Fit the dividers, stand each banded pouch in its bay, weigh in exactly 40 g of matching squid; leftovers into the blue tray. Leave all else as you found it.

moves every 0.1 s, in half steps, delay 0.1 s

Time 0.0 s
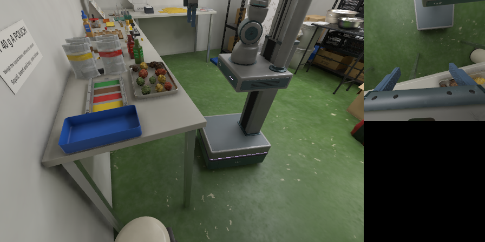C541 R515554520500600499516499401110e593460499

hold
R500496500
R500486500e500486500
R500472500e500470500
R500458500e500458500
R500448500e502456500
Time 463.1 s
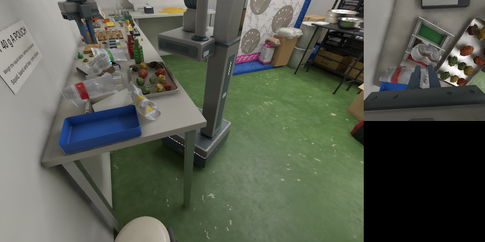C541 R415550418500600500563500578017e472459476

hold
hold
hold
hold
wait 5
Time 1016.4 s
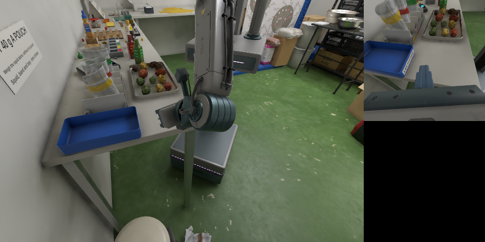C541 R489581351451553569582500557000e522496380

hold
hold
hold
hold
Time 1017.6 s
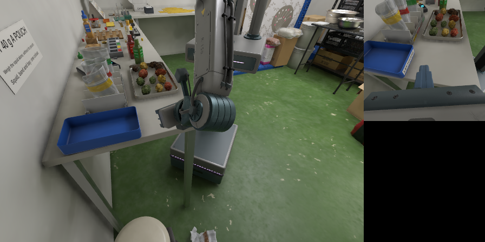C541 R489581351451553569582500557000e522496380

hold
hold
hold
hold
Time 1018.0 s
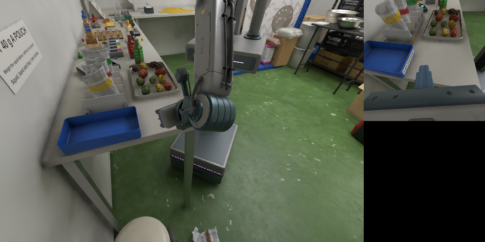C541 R489581351451553569582500557000e522496380

hold
hold
hold
hold
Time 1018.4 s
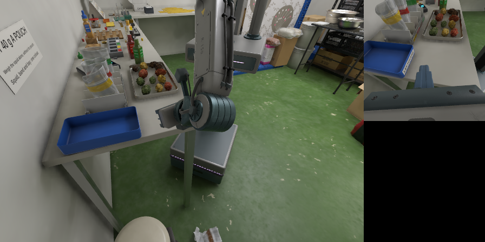C541 R489581351451553569582500557000e522496380

hold
hold
hold
hold
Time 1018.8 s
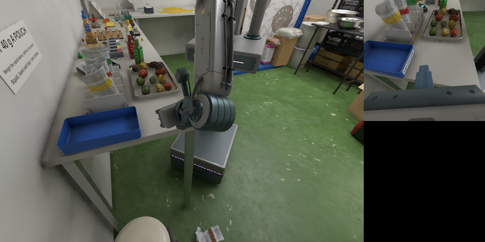C541 R489581351451553569582500557000e522496380

hold
hold
hold
hold
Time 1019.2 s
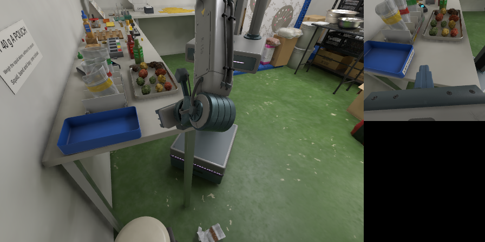C541 R489581351451553569582500557000e522496380

hold
hold
hold
hold
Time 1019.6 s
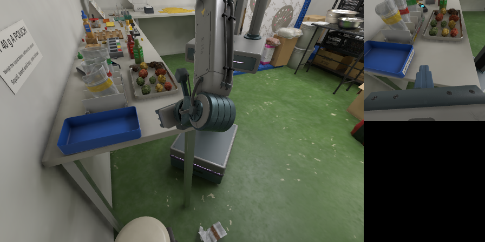C541 R489581351451553569582500557000e522496380

hold
hold
hold
hold
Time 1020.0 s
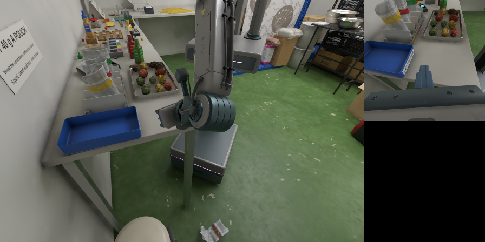C541 R489581351451553569582500557000e522496380

hold
hold
hold
hold
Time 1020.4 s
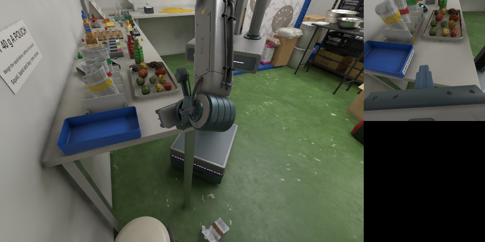C541 R489581351451553569582500557000e522496380

hold
hold
hold
hold
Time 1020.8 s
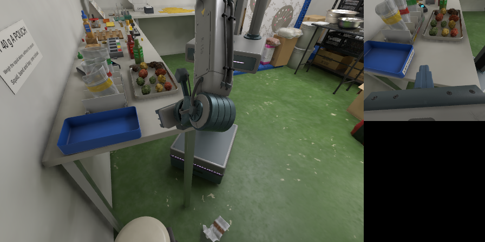C541 R489581351451553569582500557000e522496380

hold
hold
hold
hold
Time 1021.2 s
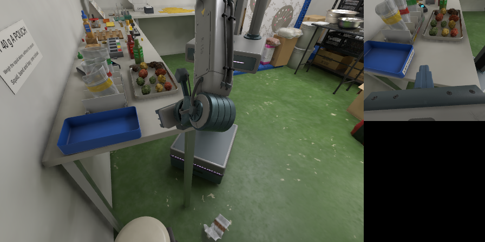C541 R489581351451553569582500557000e522496380

hold
hold
hold
hold
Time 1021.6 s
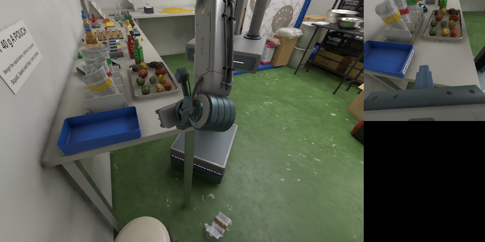C541 R489581351451553569582500557000e522496380

hold
hold
hold
hold
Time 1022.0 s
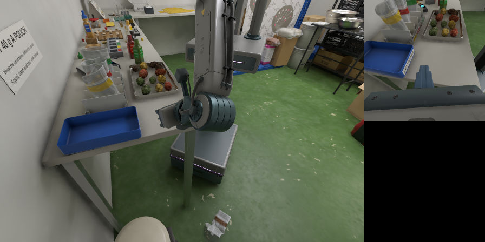C541 R489581351451553569582500557000e522496380

hold
hold
hold
hold
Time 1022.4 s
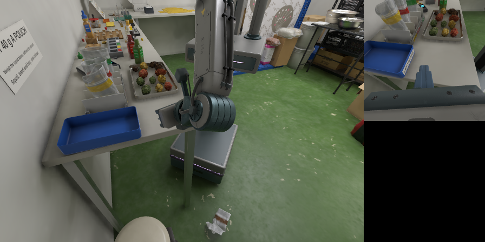C541 R489581351451553569582500557000e522496380

hold
hold
hold
hold
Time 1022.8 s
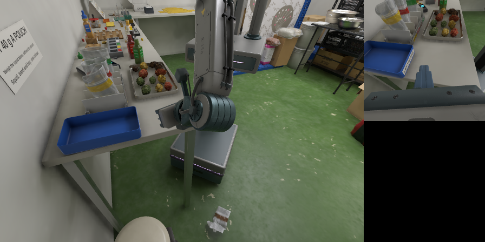C541 R489581351451553569582500557000e522496380

hold
hold
hold
hold
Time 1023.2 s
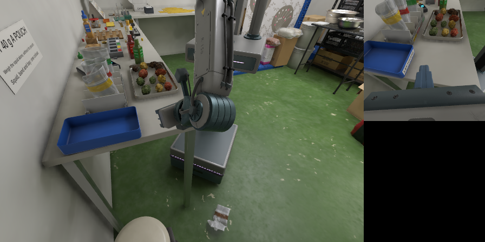C541 R489581351451553569582500557000e522496380

hold
hold
hold
hold
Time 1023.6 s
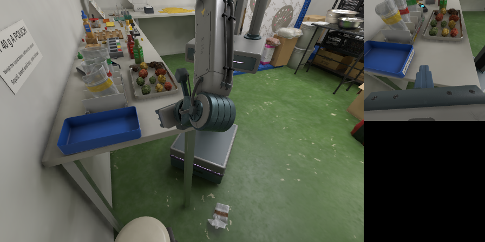C541 R489581351451553569582500557000e522496380

hold
hold
hold
hold
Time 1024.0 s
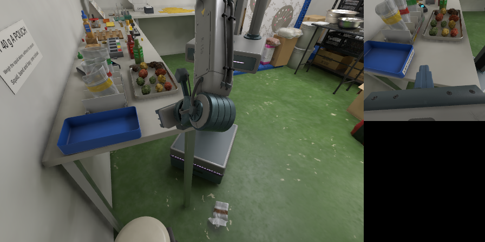C541 R489581351451553569582500557000e522496380

hold
hold
hold
hold
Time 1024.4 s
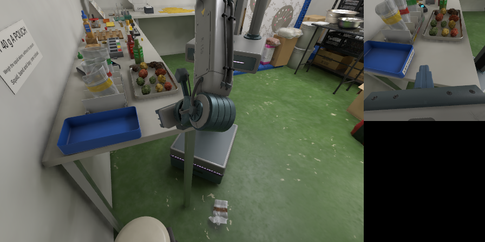C541 R489581351451553569582500557000e522496380

hold
hold
E508502
E529506
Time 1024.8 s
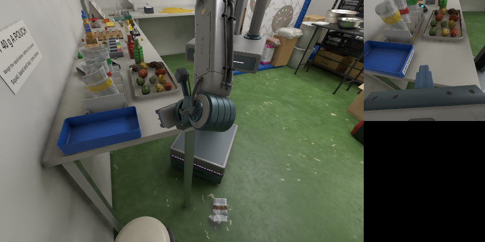C541 R489581351451553569582500557000e522496380

E560513
E594520
E624527
E646531
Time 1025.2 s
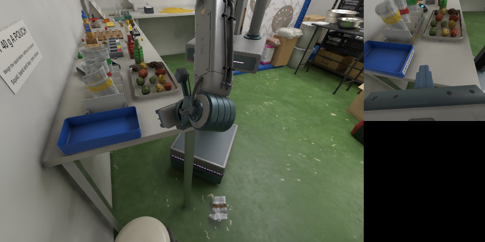C541 R489581351451553569582500557000e522496380

E658534
E659533
E648531
E627527
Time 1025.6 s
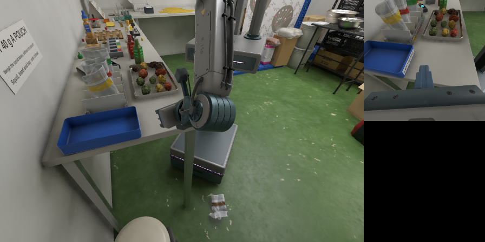C541 R489581351451553569582500557000e522496380

E596521
E560513
hold
hold
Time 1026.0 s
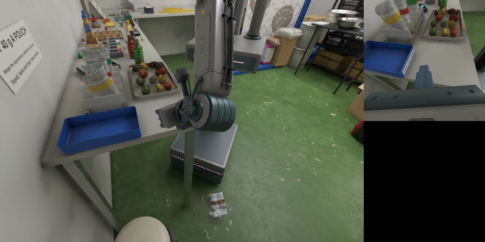C541 R489581351451553569582500557000e522496380

hold
hold
hold
hold
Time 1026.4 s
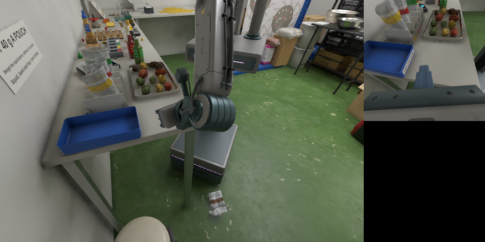C541 R489581351451553569582500557000e522496380

hold
hold
hold
hold
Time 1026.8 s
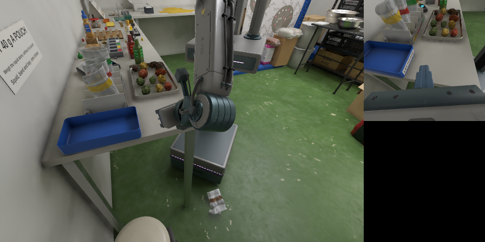C541 R489581351451553569582500557000e522496380

hold
hold
hold
hold
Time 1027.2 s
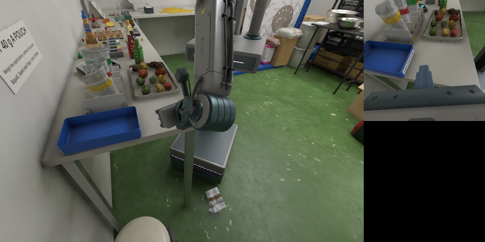C541 R489581351451553569582500557000e522496380

hold
hold
hold
hold
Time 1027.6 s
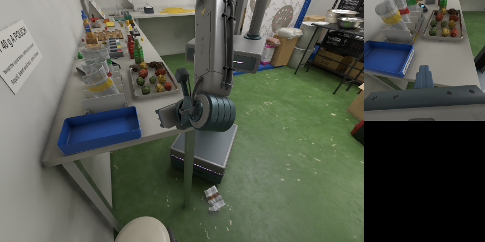C541 R489581351451553569582500557000e522496380

hold
hold
hold
hold
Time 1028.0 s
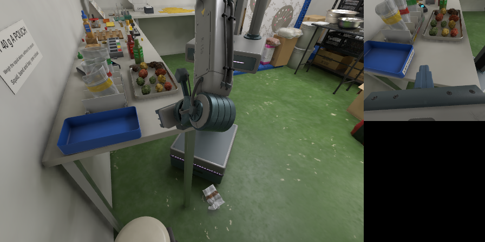C541 R489581351451553569582500557000e522496380

hold
hold
hold
hold
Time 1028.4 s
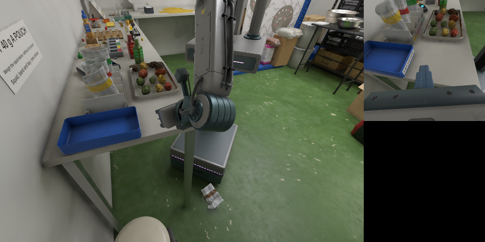C541 R489581351451553569582500557000e522496380

hold
hold
hold
hold
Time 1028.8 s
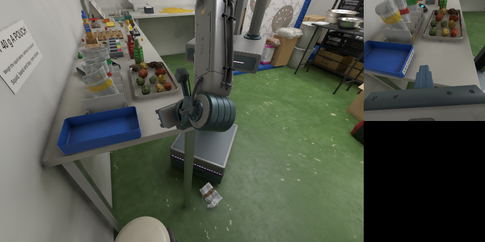C541 R489581351451553569582500557000e522496380

hold
hold
hold
hold
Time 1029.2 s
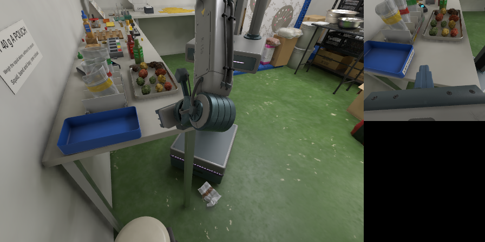C541 R489581351451553569582500557000e522496380

hold
hold
hold
hold
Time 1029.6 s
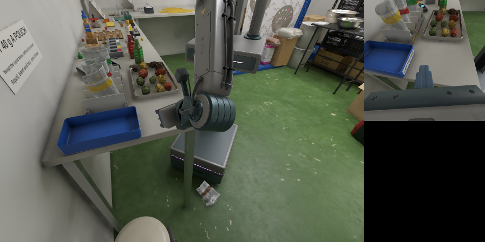C541 R489581351451553569582500557000e522496380

hold
hold
hold
hold
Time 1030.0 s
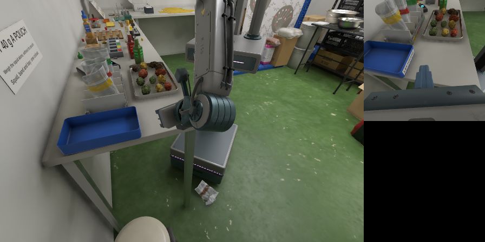C541 R489581351451553569582500557000e522496380

hold
hold
hold
hold
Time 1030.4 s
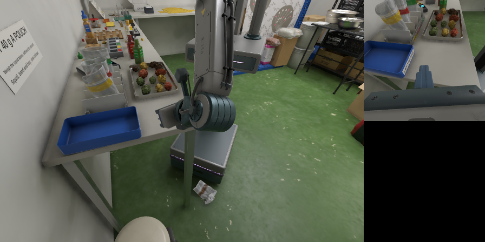C541 R489581351451553569582500557000e522496380

hold
hold
R504500500498500500500
R530500499492500495500
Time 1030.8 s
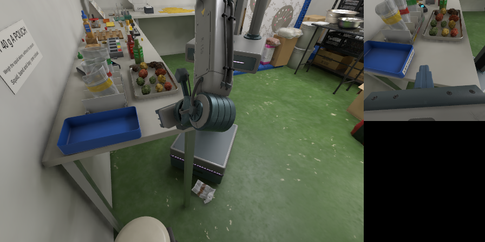C541 R489581351451553569582500557000e522496380

R563502496487500491500e509466509
R595502494481498486500e515454511
R609502494477500484500
R615500492476500482500
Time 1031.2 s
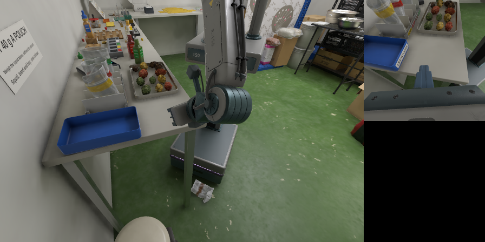C541 R500581351454561565582500558000e524491381

R615500492476500482500
R615502492476500482500
R617502490476500482500
R617500490476500482500
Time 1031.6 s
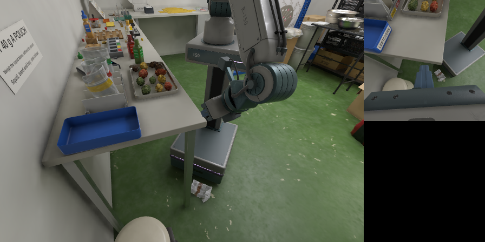C541 R520581349461574554581500558000e530481384

R613500492478500482500
R599500495479502484500
R577500495483502488500
R545498496491500493500
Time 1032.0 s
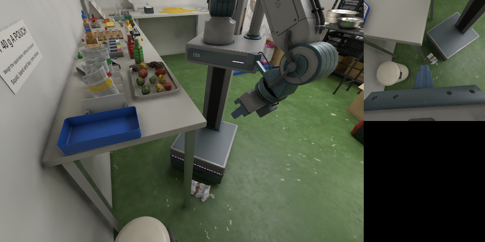C541 R544582348471586541581500558000e536474387

hold
hold
hold
hold
